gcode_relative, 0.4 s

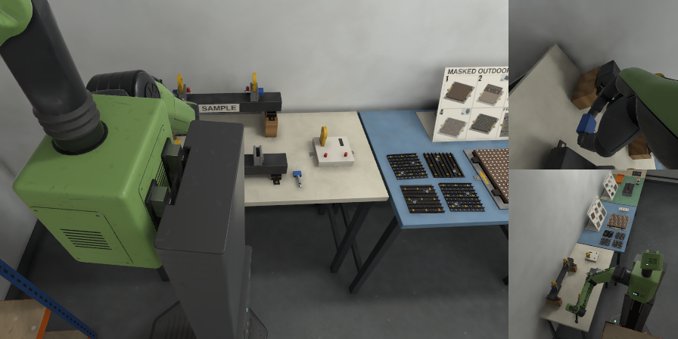R 282 -492 169, -37 -10 -92, 6 -99 8, 13, tips 19 27 124, 19 66 126, 6 45 62, -10 43 55. Base. Camera -197 294 1006, 4 -64 -77, -100 -8 2

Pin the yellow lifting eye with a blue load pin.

G91 G1 X-43.6 Y18.6 Z-33.9 A1.0 B1.0 C-3.7 S0.0
